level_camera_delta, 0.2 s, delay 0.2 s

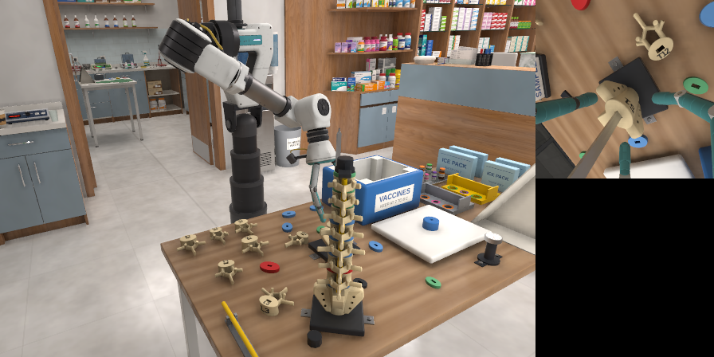R 161 461 898, 14 94 -32, 56 19 81, 80, tips 0 -46 199, 40 23 199, -40 23 199. Base. Camera 566, -1 36 93, 100 3 0

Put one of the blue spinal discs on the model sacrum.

R443503563517541495502t500499500i500500500m499501500
